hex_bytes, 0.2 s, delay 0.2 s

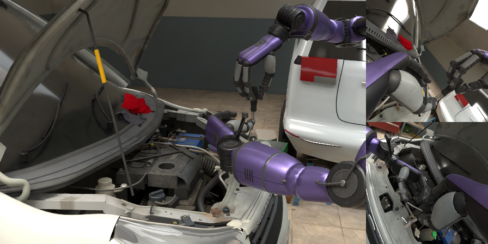R 294 412 1860, 1 100 8, -96 3 -29, 15, tips 27 60 217, 37 98 219, 7 103 220, -22 96 213, -48 100 192. L 233 501 1797, 62 1 79, 78 7 -62, 56, tips 26 -41 218, 37 -123 220, 7 -123 220, -22 -124 213, -48 -128 191. Camera 726, 0 27 96, 100 -1 0

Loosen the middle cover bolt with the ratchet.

8017E47F57D57E950BFF98008008008008008008008008008008008008008008007FD7D48097917E87FFA9F800800800800800800800800800800800800800800800
